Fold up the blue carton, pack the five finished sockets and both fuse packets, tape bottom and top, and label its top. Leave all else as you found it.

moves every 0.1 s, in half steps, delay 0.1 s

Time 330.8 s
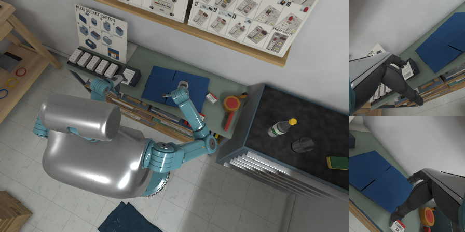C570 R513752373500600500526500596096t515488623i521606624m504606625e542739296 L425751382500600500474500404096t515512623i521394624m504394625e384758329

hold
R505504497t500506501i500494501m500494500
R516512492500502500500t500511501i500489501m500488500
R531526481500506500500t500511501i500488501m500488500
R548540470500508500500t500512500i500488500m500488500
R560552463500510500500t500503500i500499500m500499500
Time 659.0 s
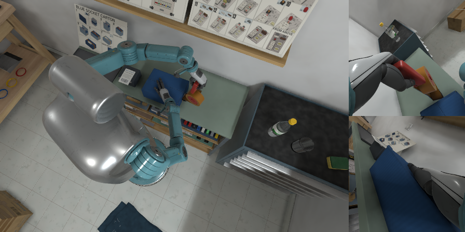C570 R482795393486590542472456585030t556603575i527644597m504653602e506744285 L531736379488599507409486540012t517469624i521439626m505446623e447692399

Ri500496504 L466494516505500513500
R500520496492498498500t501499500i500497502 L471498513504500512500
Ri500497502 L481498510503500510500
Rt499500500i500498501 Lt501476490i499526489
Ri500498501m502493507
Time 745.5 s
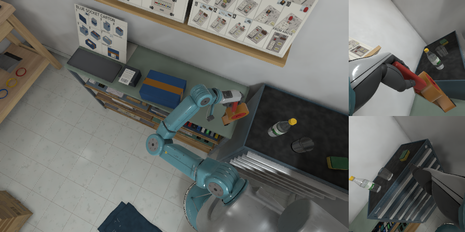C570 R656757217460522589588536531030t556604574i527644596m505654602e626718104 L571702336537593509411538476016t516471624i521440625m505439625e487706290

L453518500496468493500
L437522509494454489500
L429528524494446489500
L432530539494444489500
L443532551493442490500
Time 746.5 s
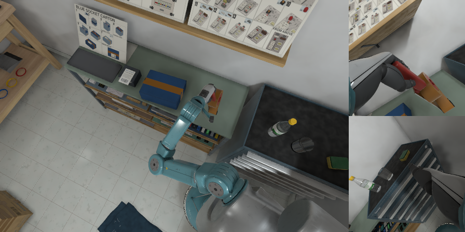C570 R656757217460522589588536531030t556604574i527644596m505654602e626718104 L550717356532590530469540414016t517471624i521440625m505439625e489723270

L590528541494444489500t502470488m500509497
L607526522494444489500
L613526494497444490500e612534583
L606524468497442490500
L583524444496442488500
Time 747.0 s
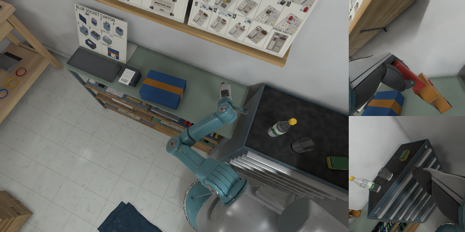C570 R656757218460522589588536531030t556604574i527644596m505654602e625718104 L573726362522589539519535408016t516471624i521439625m504439625e508729290

L555524432494442489500
L524528435494442489500e617552465
L505530445494442489500e631564419
L506532469493442490500e638548415
L519532501492442493500e634516444
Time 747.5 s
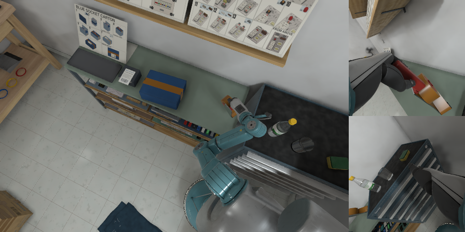C570 R656757217460522589588536531030t556604574i527644596m505654602e626718104 L583733347510590542566526429016t516471624i521439625m504439625e541743286

L542530536494446492500e624484490
L560530561494450494500e612462524
L556522558495462496500
L541512544498476496500
L521504523501490497500
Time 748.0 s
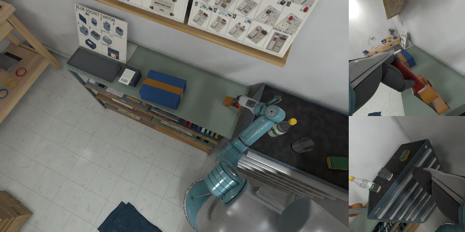C570 R656757218460522589588536531030t556604574i527644596m505654602e626718104 L594741357498593538591518462016t516471624i521439626m504439625e572739284

hold
hold
hold
hold
hold
hold
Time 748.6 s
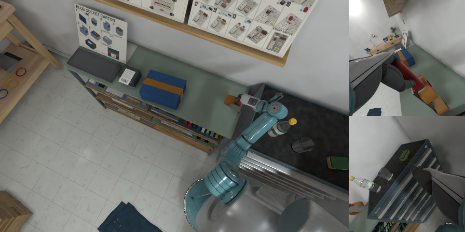C570 R656757217460522589588536531030t556604574i527644596m505654602e626718104 L596741359498592538592517464016t516471624i521439626m504439625e576736286

L498498501
L498498501501498502500
hold
hold
L497516495501500497500
L492534486
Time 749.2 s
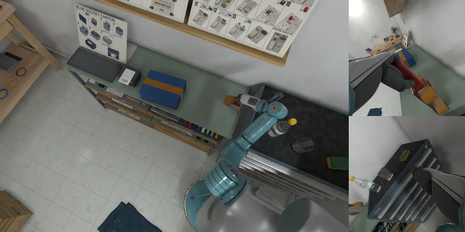C570 R656757217460522589588536531030t556604574i527644596m505654602e626718104 L596741359497592538592517465016t516471624i521439626m504439625e576736286

L481546460500498496500
L472546435500496496500
L464550420500494496500
L462556416498494496500t501471488i499519492e451538429
L461566419496492497500e444532433
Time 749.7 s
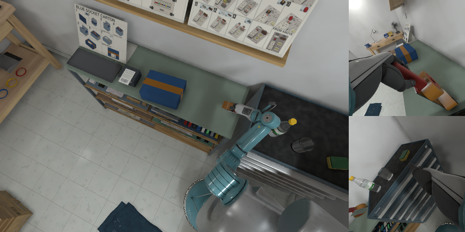C570 R656757217460522589588536531030t556604574i527644596m505654602e626718104 L590752348500592538594513467016t517470624i521439625m504439626e569744274

L467576425496492497500e441526436
L469582430495494496500t498472489i499521491m500510495e442520438
L471586436495496496500e441514445
L475590445494496494500e448508449
L478594455494498494500e451504460
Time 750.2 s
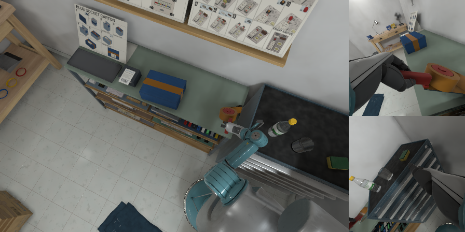C570 R656757217460522589588536531030t556604574i527644596m505654602e626718104 L581771328503593537596508472016t518469624i522438626m504438627e553751257

L484590466495498496500e456502478
L487580475495498496500t497473489m501512493e470500486
L494564489e487500493
L501550502496500497500
L511530526i497519492m501514493
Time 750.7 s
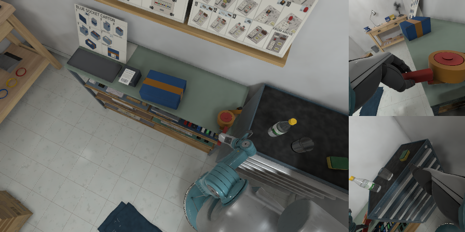C570 R656757217460522589588536531030t556604574i527644596m505654602e626718104 L578792320508594535597502474017t515470624i523439625m504436627e544751250

L523514547
L528504560498500501500t503471489i498517493
L529500564
L529500564
L529500562
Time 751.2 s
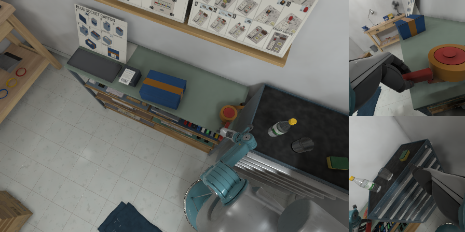C570 R656757217460522589588536531030t556604574i527644596m505654602e626718104 L583797332508594534597501474017t513470624i522441624m505437626e551751259

L526502561t505471489i498516494m500513494
L524504558
L519510544499500498500
L512514527
L506512511
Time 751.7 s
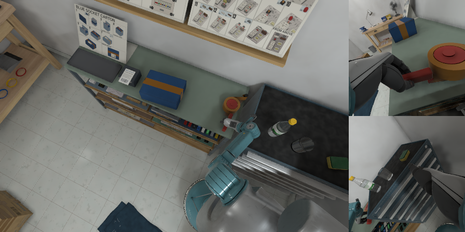C570 R656757217460522589588536531030t556604574i527644596m505654602e626718104 L590798346508594534597501474017t513471624i520441624m505437626e560747271

Lt506470489
hold
hold
L501502502500500500500
hold
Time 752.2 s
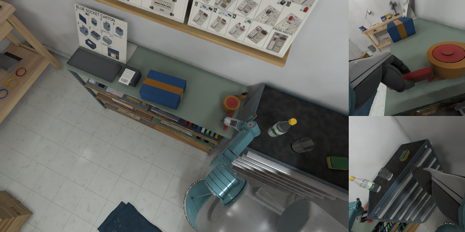C570 R656757217460522589588536531030t556604574i527644596m505654602e626718104 L590798348509594534597500474017t514471624i520441624m505438626e561747272

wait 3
L500500500500500500500
hold
Lt506470488
hold
Lt505476492i500513496m500510496
Lt502490498i500505499m500504499
Lt499500500i500499500m500499500
Lt500501500
Lt500501500i499498500m500498500
Lt500502500i500498500m500498500
Lt500504500i500495500m500495500
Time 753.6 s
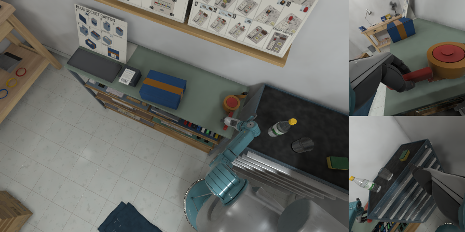C570 R656757217460522589588536531030t556604574i527644596m505654602e626718104 L590798348509593535597500474021t514473625i521439625m505436626e561747272

Lt501509499i500489500m500490499
Lt501507499i500489500
Lt501504500
Lm499499500
hold
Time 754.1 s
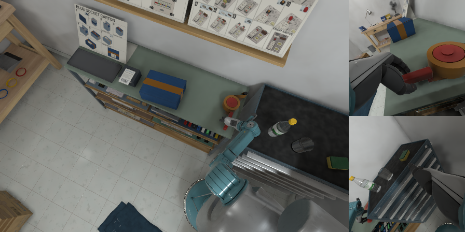C570 R656757217460522589588536531030t556604574i527644596m505654602e626718104 L590798348509593534597500474040t515481624i520427625m505426625e561747272

Lt500499500
L500494500497500499500
L497482499
L496456500498500501500i501500500
L491432500
L484412500500502500500
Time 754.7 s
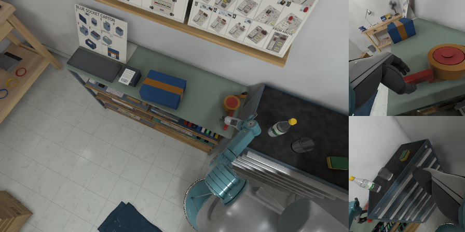C570 R656757217460522589588536531030t556604574i527644596m505654602e626718104 L590794348509594533597500474040t515481624i521426625m504426625e561747272

L473406496501504502500
L466418491504514507500
L464436488508528511500e435510494
L461460482513542516500e407510484
L458478477515552519500e386506473
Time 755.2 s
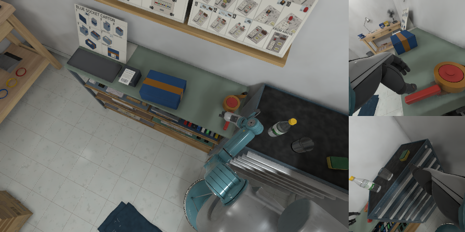C570 R656757217460522589588536531030t556604574i527644596m505654602e626718104 L583773346509593535593504464040t515481624i521426625m504426625e552749271

L459488474518558520500e372496469
L461490473518560522500e365482472
L461488473518560522500e362466479
L461488473518560522500e360448484
L460488476518560520500e362430492
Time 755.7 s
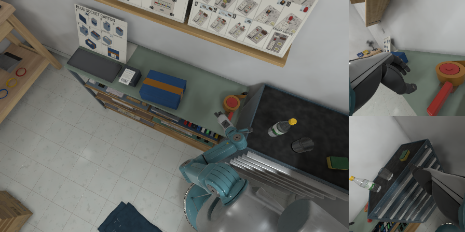C570 R656757217460522589588536531030t556604574i527644596m505654602e626718104 L573768340512589544562528426040t515481624i522426625m504426625e520746265

L461488478516560521500e368412500
L461488482518560520500e379396508
L459488483518560520500e394384514
L459488479518560520500e408378511
L459488474518560522500e427382503
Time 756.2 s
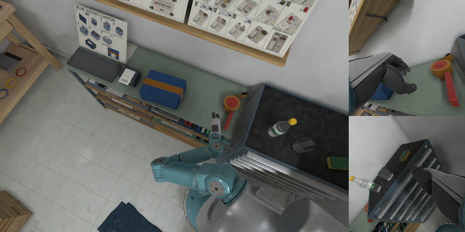C570 R656757217460522589588536531030t556604574i527644596m505654602e626718104 L563765335521585549509548413040t515481624i522426625m504426625e487722265

L463490470518558520500e447404476
L466492471515552519500e466444432
L472494477512540514500e486484410
L480496484507528510500e500506419
L491500491503514505500
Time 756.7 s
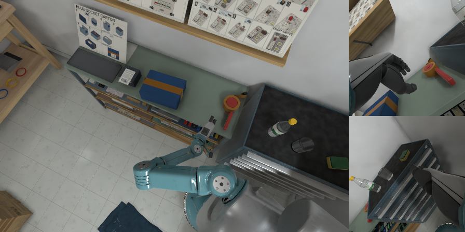C570 R656757217460522589588536531030t556604574i527644596m505654602e626718104 L554762329531582548461557428040t515481624i522426625m504426625e475702255

L496500497
hold
hold
hold
hold
hold
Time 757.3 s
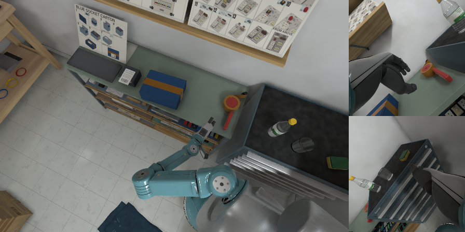C570 R656757217460522589588536531030t556604574i527644596m505654602e626718104 L553762327532582548455557431040t515481624i522426625m504426625e475703249

L503500501
hold
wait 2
B500501500
B499506501
B498513502
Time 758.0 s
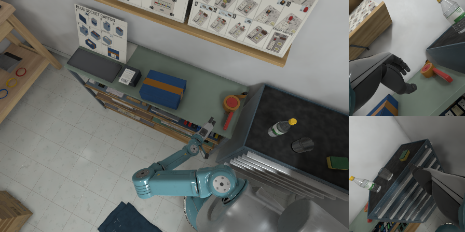C570 R656757217460522589588536531030t556604574i527644596m505654602e626718104 L553762327532582548455557431040t515481624i522426625m504426625e475703250

B497521503
B497528504
B496535505
B495541506
B494547507
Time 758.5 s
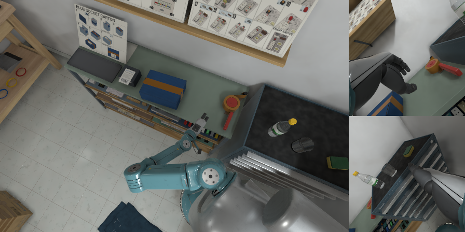C570 R646757226458522588587536532030t556604574i527644596m505654602e617718112 L542762335531582548456557431040t515481624i522426625m504426625e465703256

B493552508
B492557509
B491561510
B491565510
B491567510
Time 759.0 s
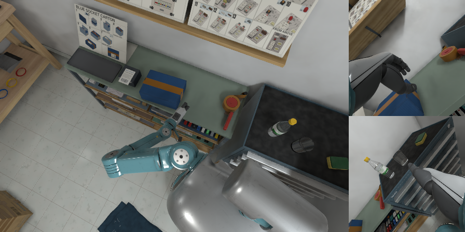C570 R622757246456522587586536535030t556604574i527644596m505654602e597718131 L514762351529582549458557429040t515481624i522426625m504426625e440703270

B491569511
B491570511
B491571511
B490570510
B490569510
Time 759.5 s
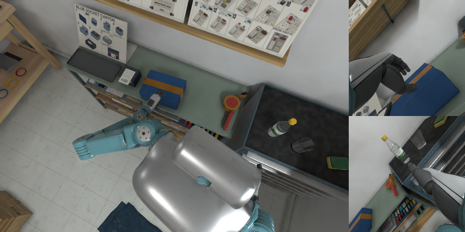C570 R590757271452522585585536538030t556604574i527644596m505654602e569718155 L478762372527582550461557428040t515481624i522426625m504426625e406703288

B491568510
B492565510
B492561510
B492557509
B493553508
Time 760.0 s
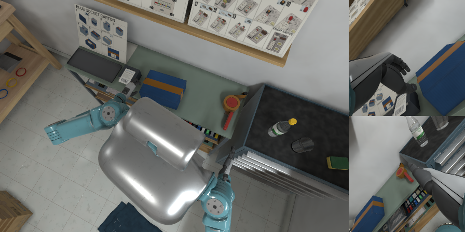C570 R558757293449522583583536542030t556604574i527644596m505654602e541718177 L442762390526582551464557426040t515481624i522426625m504426625e374703303

B494548507
B494542507
B495536506
B496529504
B498522503
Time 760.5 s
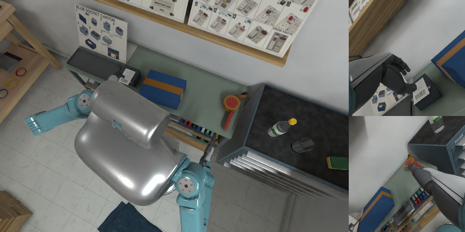C570 R535757308447522582582536544030t556604574i527644596m505654602e522718191 L417762401524582552466557425040t515481624i522426625m504426625e351703313

B498514502
B499507501
hold
hold
hold
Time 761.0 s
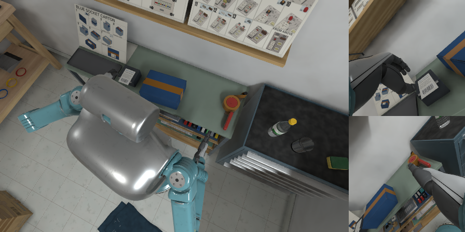C570 R529757312446522581582536544030t556604574i527644596m505654602e517718195 L410762404524582552466557425040t515481624i522426625m504426625e345703315

hold
hold
hold
hold
hold
L496506500499500503500e503506494
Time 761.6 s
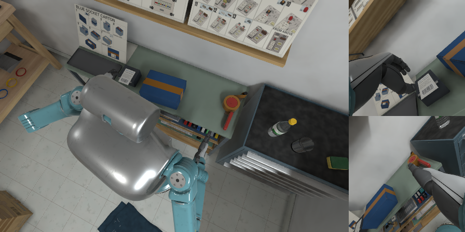C570 R529757312446522581582536544030t556604574i527644596m505654602e517718195 L410762404524582552466557425040t515481624i522426625m504426625e345703315

L486516503498500505500e511516483
L478532505497498506500e521532468
L472544503497500506500e536548458
L473552501498502505500e550562449
L481554499501502502500e565572447
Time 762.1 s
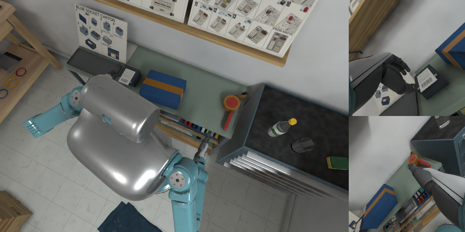C570 R529757312446522581582536544030t556604574i527644596m505654602e517718195 L406768405520584550464554424040t515481624i522426625m504426625e350710310

L495550496506502494500e577574450
L508542494512504489500e587572456
L517532493520502487500e591566463
L522522495525498487500e589556471
L523512497525494487500e577544479
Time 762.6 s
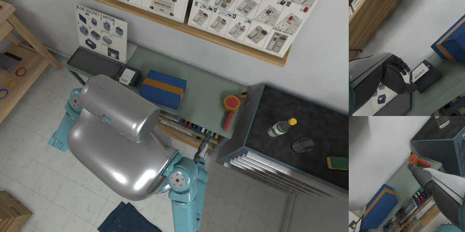C570 R529757312446522581582536544030t556604574i527644596m505654602e517718195 L406779404526578556466562430040t515481624i522426625m504426625e370728297

L519506497519494490500e560530486
L511502499512496493500e537516494
hold
hold
hold
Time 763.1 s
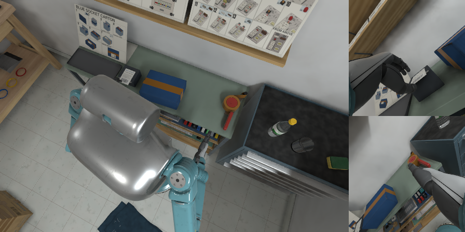C570 R529757312446522581582536544030t556604574i527644596m505654602e517718195 L410780404530567568474575439040t515481624i522426625m504426625e383735294

R500502509501494493500 Lt500495500i500504500m500505500
R501506520502486483500 L500502500
R498512535505474470500 L501508502503500501500t500495500i500504500m500505500
R491516548506462460500 L503516505508500498500t500496500i500504500m500503500
R485516556507456453500 L506526511511500494500t501494499
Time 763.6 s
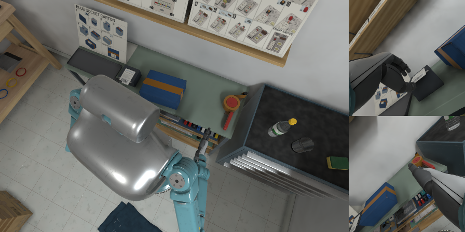C570 R529758315441527576581526553030t556604574i527644596m505654602e525720198 L410781404529566569474575439031t515476624i521430625m504431625e384735294

R481518558507454449500 L508534516512498493500t500499500i500501500
R480518560507454446500 L510530522512498496500t500496499i499502499m500502499e521526534
R483516561507452446500 L511524526508500498500t501490498i499507499m500505499
R483516561508452448500 L511514528t500501500i500500501m501500500
R484518559508452448500 L511506526502500499500m500498501
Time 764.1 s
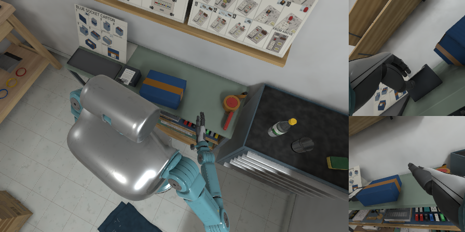C570 R524764330432552552556490582030t556604574i527644596m505654602e550725215 L412788409531558575477581447020t515470623i521435624m504434625e390742302

R482518560507452446500 L508502519
R482518560507452446500 L504502512i500499500m500499500
R477518560508452448500 L501500506
R477518560508454448500
R477518560506454447500 L500500500
